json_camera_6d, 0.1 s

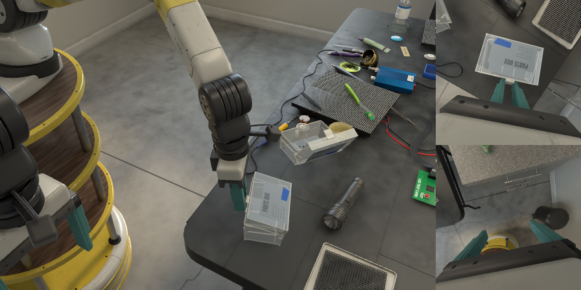R -232 180 533, 0 75 66, -50 57 -65, 110. L 50 120 828, 14 76 63, -19 65 -74, 19. Camera 701, 0 -75 -66
{"right": {"position": [-0.232, 0.180, 0.533], "rotation": [0.866, 0.328, -0.378, -0.500, 0.571, -0.651], "gripper": 0.110}, "left": {"position": [0.050, 0.120, 0.828], "rotation": [0.971, 0.013, -0.238, -0.190, 0.645, -0.740], "gripper": 0.019}}

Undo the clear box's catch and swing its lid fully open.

{"right": {"position": [-0.232, 0.180, 0.534], "rotation": [0.866, 0.327, -0.379, -0.500, 0.571, -0.651], "gripper": 0.110}, "left": {"position": [0.050, 0.119, 0.825], "rotation": [0.971, 0.014, -0.237, -0.191, 0.642, -0.743], "gripper": 0.018}}
